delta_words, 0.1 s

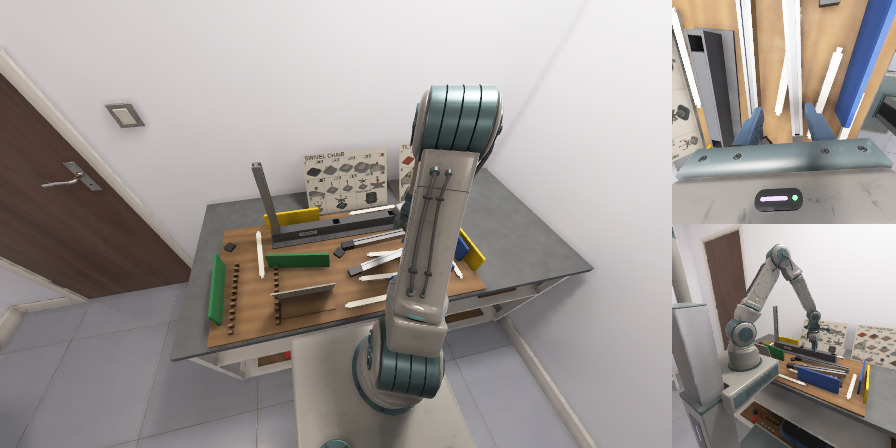R 240 654 520, -1 99 16, 37 15 -92, 54. Base. Head -11 49. Camera 855, 0 76 65, 100 0 0

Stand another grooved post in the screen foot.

R down 39 tipaway 0 B500500500 E501500
